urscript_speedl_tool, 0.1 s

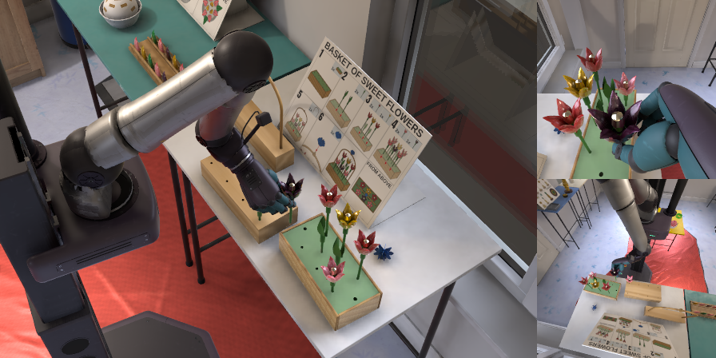R 45 1258 946, 57 80 18, 29 0 -96, 2, tips 15 33 125, 16 57 126, 6 44 71, -10 41 63, -22 39 57. Base. Camera 2284, 0 78 62, 100 0 0

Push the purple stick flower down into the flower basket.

speedl(in_tool([0.001, 0.189, 0.131, -0.07, 0.00, 0.11]), a=5)
rq_move(255)
set_thumb([0.000, 0.000, 0.000])
set_index([0.000, 0.000, 0.000])
set_middle([0.000, 0.000, 0.000])
set_ring([0.000, 0.000, 0.000])
set_little([0.000, 0.000, 0.000])
set_base([0.000, 0.000, 0.00])
